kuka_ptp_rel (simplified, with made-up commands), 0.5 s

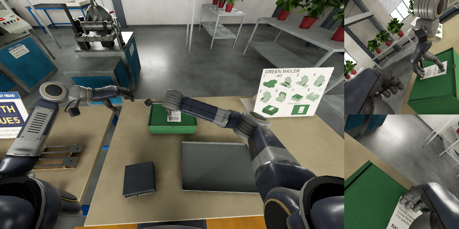R joints 12 69 -79 87 31 -86 70, 545 13 879, 3 -1 -100, 100 0 3, 73, tips 15 2 124, 21 91 125, 5 90 125, -13 92 122, -27 90 109. L joints 70 63 -65 92 108 -70 -49, 502 231 982, 21 -37 -91, -45 78 -42, 73, tips 15 -3 125, 21 -90 125, 4 -91 125, -13 -91 122, -27 -89 109. Torso joints 521. Base. Head 0 50. Camera 110 1 1378, 64 0 -77, 0 -100 0

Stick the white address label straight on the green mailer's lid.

R: PTP_REL {A1 -0.17, A2 0.55, A3 0.69, A4 0.30, A5 0.47, A6 -0.81, A7 -0.25}
R: GRIP(41.2)
R: SET_thumb({thumb_x -0.1, thumb_y 15.0, thumb_z 0.2})
R: SET_index({index_x 0.1, index_y -15.7, index_z 0.0})
R: SET_middle({middle_x -1.8, middle_y -15.0, middle_z -0.7})
R: SET_ring({ring_x 0.0, ring_y -15.7, ring_z 0.0})
R: SET_little({little_x 0.3, little_y -14.6, little_z 1.7})
L: PTP_REL {A1 0.11, A2 -0.03, A3 -0.01, A4 0.16, A5 -0.01, A6 0.00, A7 0.04}
